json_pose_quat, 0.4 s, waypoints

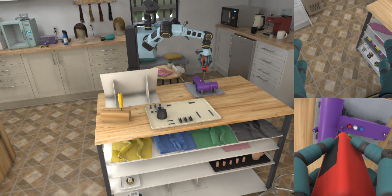R 509 -375 225, 0 1 -100, -48 88 1, 19, tips 19 -17 130, 19 18 130, -19 18 130, -19 -17 130. L 463 277 315, 75 -25 -61, -32 -95 0, 112, tips 19 66 131, 19 -66 131, -19 -66 131, -19 66 131. Base. Camera 222 -2000 793, -10 88 -46, 99 8 -6
{"right": {"position": [0.509, -0.375, 0.225], "rotation": [0.001, 0.246, -0.969, -0.005], "gripper": 0.019, "thumb": [0.019, -0.017, 0.130], "index": [0.019, 0.018, 0.130], "middle": [-0.019, 0.018, 0.130], "ring": [-0.019, -0.017, 0.130]}, "left": {"position": [0.463, 0.277, 0.315], "rotation": [0.071, 0.885, -0.143, 0.438], "gripper": 0.112, "thumb": [0.019, 0.066, 0.131], "index": [0.019, -0.066, 0.131], "middle": [-0.019, -0.066, 0.131], "ring": [-0.019, 0.066, 0.131]}, "base": [0.000, 0.000, 0.000]}

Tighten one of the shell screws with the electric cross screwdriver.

{"right": {"position": [0.509, -0.374, 0.219], "gripper": 0.003, "thumb": [0.017, 0.007, 0.119], "index": [0.022, -0.022, 0.103], "middle": [-0.016, -0.023, 0.102], "ring": [-0.016, 0.024, 0.101]}}
